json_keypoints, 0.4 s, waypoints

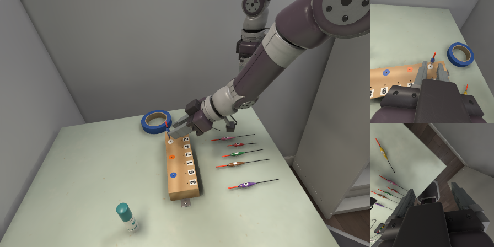R 480 -172 140, 0 0 -100, 0 -100 0, 94. L 591 124 87, 75 29 -59, 36 -93 0, 26. Camera 283 480 496, 47 -61 -64, -84 -53 -11
{"right": {"points": [479.9, -172.1, 260.3, 479.8, -115.1, 140.3, 479.7, -229.1, 140.3]}, "left": {"points": [500.9, 88.5, 157.8, 599.7, 102.0, 87.2, 582.9, 145.4, 87.2]}}

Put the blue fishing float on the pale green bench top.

{"right": {"points": [480.1, -171.9, 260.1, 480.0, -114.9, 140.1, 479.9, -228.9, 140.1]}, "left": {"points": [514.1, 94.5, 149.1, 612.7, 108.0, 78.2, 596.0, 151.3, 78.3]}}
